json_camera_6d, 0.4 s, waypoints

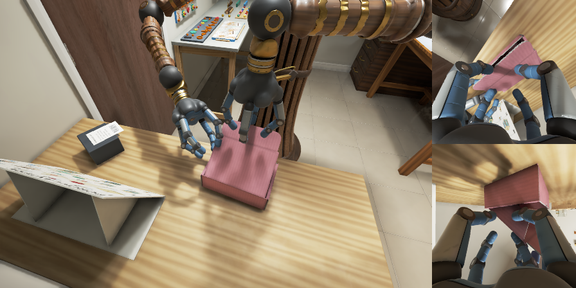R -28 13 644, 46 87 -19, 76 -50 -42, 54, tips 0 -37 179, 37 0 179, 0 38 179, -36 0 179. L 96 -46 583, -2 72 70, 93 27 -24, 69, tips 0 45 179, 45 0 179, 0 -44 179, -44 0 179. Base. Camera 1396, 0 -69 -73
{"right": {"position": [-0.028, 0.013, 0.644], "rotation": [0.461, -0.054, 0.886, 0.757, -0.498, -0.424], "gripper": 0.054, "thumb": [0.000, -0.037, 0.179], "index": [0.037, 0.000, 0.179], "middle": [0.000, 0.038, 0.179], "ring": [-0.036, 0.000, 0.179]}, "left": {"position": [0.096, -0.046, 0.583], "rotation": [0.358, -0.645, 0.675, 0.933, 0.265, -0.242], "gripper": 0.069, "thumb": [0.000, 0.045, 0.179], "index": [0.045, 0.000, 0.179], "middle": [0.000, -0.044, 0.179], "ring": [-0.044, 0.000, 0.179]}, "base": [0.000, 0.000, 0.000]}

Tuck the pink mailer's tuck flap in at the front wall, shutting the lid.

{"right": {"position": [-0.044, 0.008, 0.631], "rotation": [0.475, -0.088, 0.876, 0.755, -0.470, -0.457], "gripper": 0.076, "thumb": [0.000, -0.048, 0.179], "index": [0.051, 0.000, 0.179], "middle": [0.003, 0.047, 0.178], "ring": [-0.047, 0.000, 0.179]}, "left": {"position": [0.104, -0.040, 0.616], "rotation": [0.359, -0.640, 0.679, 0.933, 0.270, -0.239], "gripper": 0.070, "thumb": [0.000, 0.045, 0.179], "index": [0.045, 0.000, 0.179], "middle": [0.000, -0.044, 0.179], "ring": [-0.045, 0.000, 0.179]}, "base": [0.000, 0.000, 0.000]}
